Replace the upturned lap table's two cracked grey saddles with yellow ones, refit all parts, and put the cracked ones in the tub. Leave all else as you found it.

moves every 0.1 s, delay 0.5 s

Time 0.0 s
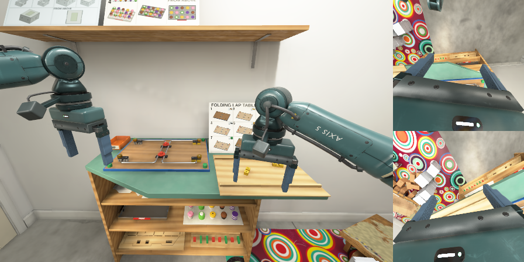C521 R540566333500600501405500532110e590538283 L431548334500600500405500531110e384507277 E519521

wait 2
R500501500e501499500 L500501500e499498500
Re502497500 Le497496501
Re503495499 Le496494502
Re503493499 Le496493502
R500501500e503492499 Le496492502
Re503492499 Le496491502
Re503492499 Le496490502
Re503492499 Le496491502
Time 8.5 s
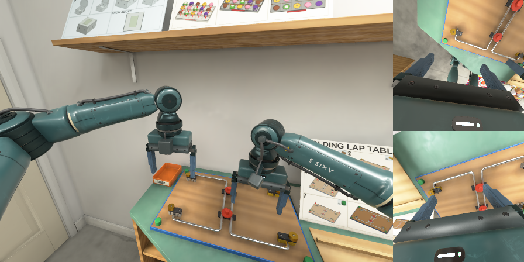C521 R540584333500600501405500532110e593548282 L481566345500600500598500482110e412525317 E519521

B528525518
B525522515
B521519513
B517515511
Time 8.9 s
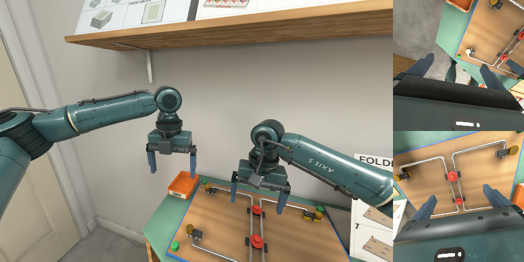C521 R540584333500600501405500532110e593548282 L481566345500600500598500481110e412526318 E519521

B513511508
B509507505
B505503502
hold
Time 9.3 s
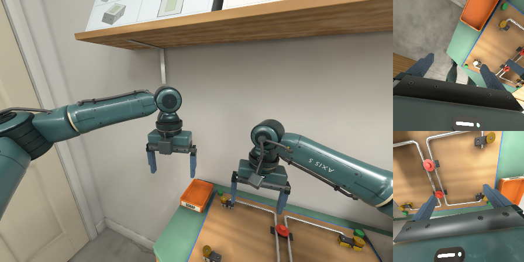C521 R540584333500600501405500532110e593548282 L482566345500600500598500481110e413525317 E519521

hold
hold
hold
hold
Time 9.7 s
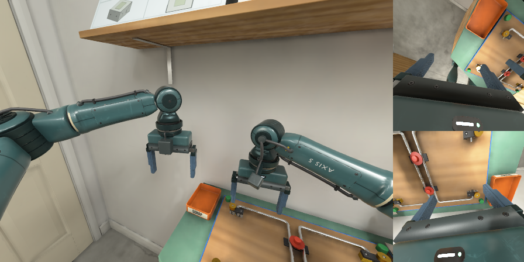C521 R540584333500600501405500532110e593548282 L482567345500600500598500481110e413525318 E519521

E490506
E465519
E432537
E403553
E388561
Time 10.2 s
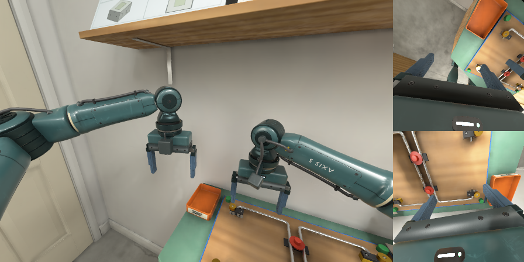C521 R540584333500600501405500532110e593548282 L481566345500600500598500482110e413525318 E519521

E393559
E417546
E451527
hold
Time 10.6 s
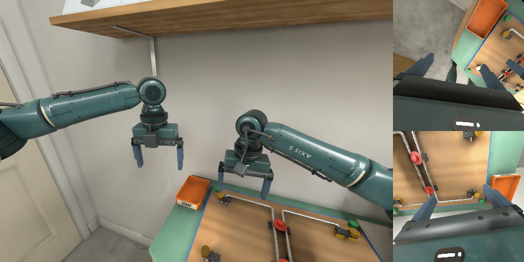C527 R521582339500600501401500515110e582546298 L461564340500600500600500499110e398523302 E509526

hold
hold
hold
hold
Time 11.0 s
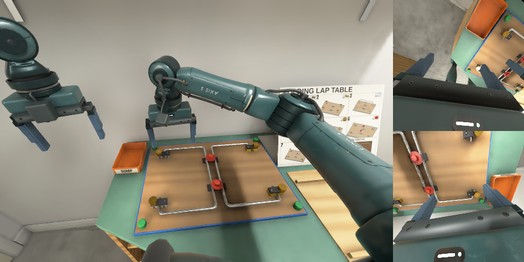C540 R472577340499600501404500472110e545541329 L417559316500600500591500541110e376518255 E484540

hold
R500501498500505500460e501494501
R499502496500512500460e503488501 Le500500500
R498502493500523500460e503485500 Le500496500
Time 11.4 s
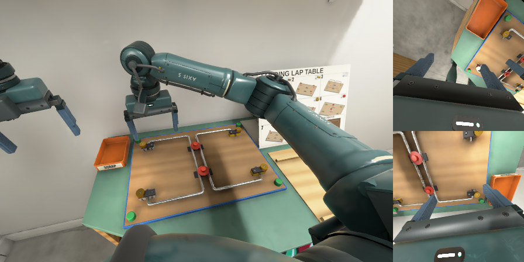C542 R467577339499600501405500468110e540541331 L413559313500600500589500546110e375518249 E481541

R498504490500534500460e502488500
R498507487500541500460
R497506486500545500460
R497506485500548500466
R497507485500549500500
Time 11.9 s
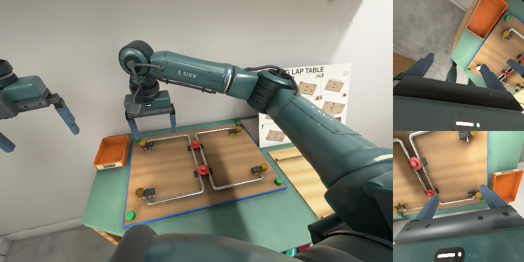C542 R466577337499600501401499487089e541536331 L413559313500600500589500546110e375518249 E481541

R497508485500549500500
R496507485500548500500
R496507485500548500500
R497507485500548500500
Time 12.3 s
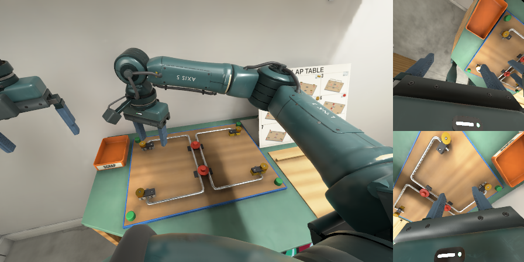C542 R465579332500600501414499551053e540536331 L413558313500600500589500546110e376517249 E481541

R497507485500547500500
R497507485500548500500e496507499 L501501501500500500460
R497507486500548500500e496508499 L503503503500502500460
R497507486500548500500e496506499 L506507507500504500460
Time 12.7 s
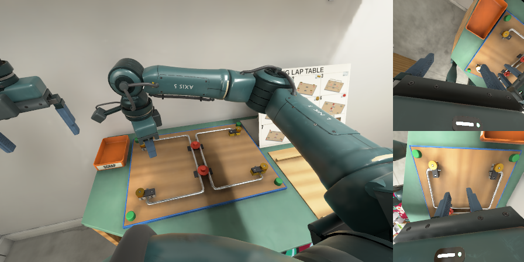C542 R464583325500600501471499596037e539537331 L413558313500600500589500546110e376517249 E481541

R497507485500548500500e493506498 L513513515500506500460
R497506485500548500500 L519519522500510500460
R497507486500547500500 L525526529500514500460
R497508486500548499500 L530532534500516500466
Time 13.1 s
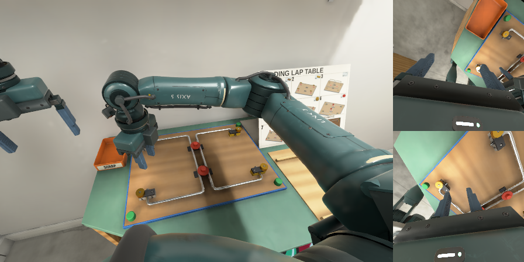C542 R462586318500600500542500591037e537541331 L414559313500600500590500544099e376518250 E481541

R497507486500548499500 L533534538501517500500
R497506485500547500500 L534535539501518500500
R498506486500544500500 L534534538501518500500
R498506489500538500500 L532532536501517500500
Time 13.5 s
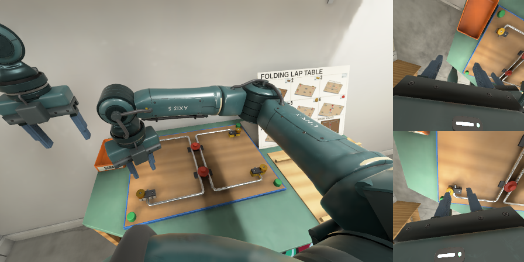C542 R461590312500600500592500540037e534544330 L422569323500600499595500530063e381521260 E481541

R498504491500528500500 L528528532501515499500
R499502495500517500500 L522522526501512499500
R499501498500508500500 L515515518501508500500e522505512
L509509510501504500500
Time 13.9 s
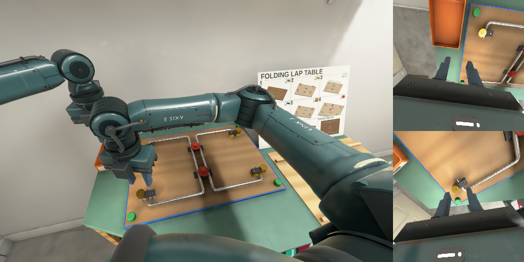C542 R460593305500600500596500472037e531547329 L436583339500600499600500504038e395528277 E481541

R500499500 L504503505501502500500
hold
hold
hold
